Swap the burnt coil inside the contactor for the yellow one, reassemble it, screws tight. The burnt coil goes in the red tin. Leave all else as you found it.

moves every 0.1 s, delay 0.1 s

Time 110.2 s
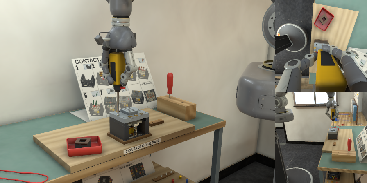C514 R486553503498600504431496572035t500480674i530510674m500538678r470509674e559423470

R503487504500502500500
R505485507500505500500
R509489512500508500500
R514494517500510500500
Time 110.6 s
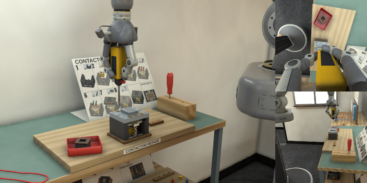C514 R487548505498600504433496575035t500480674i530510674m500538678r470509674e561421468

R517498522500512500500
R519500524500514500500
R521502527500516500500
R523504529500518500500
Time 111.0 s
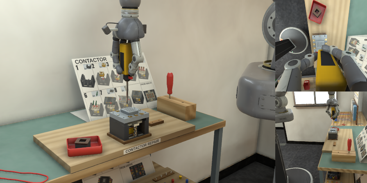C514 R494547514498600504448496586035t500480674i530510674m500538678r470509674e564420469

R524505530500518500500
R524504530501518500500
R524504530501518500500
R524504529500518500500
